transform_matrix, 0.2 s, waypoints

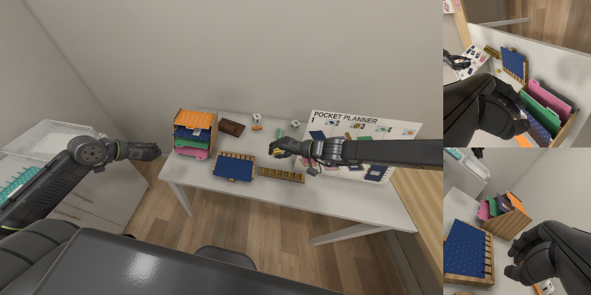R 513 -119 989, 17 29 -94, 42 84 34, 12, tips 13 28 105, 20 52 105, 5 52 106, -8 33 56, -18 33 50. L 416 348 1018, 79 18 -59, 3 94 33, 14, tips 13 -26 104, 20 -53 105, 5 -53 105, -9 -34 55, -18 -33 50. Base. Camera 127 16 1466, 61 13 -78, 20 -98 0
right matrix: -0.889 0.424 0.173 0.513 0.457 0.841 0.289 -0.119 -0.023 0.336 -0.941 0.989; gripper: 0.012; thumb: 0.013 0.028 0.105; index: 0.020 0.052 0.105; middle: 0.005 0.052 0.106; ring: -0.008 0.033 0.056; little: -0.018 0.033 0.050
left matrix: -0.611 0.032 0.791 0.416 0.277 0.945 0.175 0.348 -0.742 0.326 -0.586 1.018; gripper: 0.014; thumb: 0.013 -0.026 0.104; index: 0.020 -0.053 0.105; middle: 0.005 -0.053 0.105; ring: -0.009 -0.034 0.055; little: -0.018 -0.033 0.050
base: 0.000 0.000 0.000

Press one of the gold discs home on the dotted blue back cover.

right matrix: -0.937 0.261 0.231 0.512 0.312 0.924 0.221 -0.112 -0.156 0.279 -0.948 0.964; thumb: 0.013 0.027 0.105; index: 0.020 0.052 0.106; middle: 0.005 0.052 0.105; ring: -0.008 0.033 0.055; little: -0.018 0.033 0.051
left matrix: -0.414 0.210 0.886 0.427 0.620 0.778 0.105 0.339 -0.667 0.592 -0.453 0.995; thumb: 0.013 -0.026 0.105; index: 0.020 -0.052 0.106
